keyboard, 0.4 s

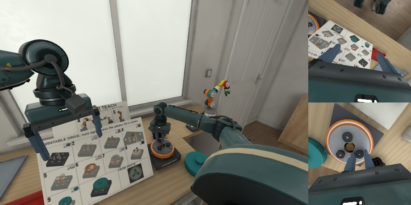R 35 480 532, 0 100 0, -93 0 38, 24. L -210 218 234, 0 100 0, -74 0 -68, 110. Base. Camera 574, 0 40 91, 100 0 0

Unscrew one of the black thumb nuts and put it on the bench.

R> q47 x6
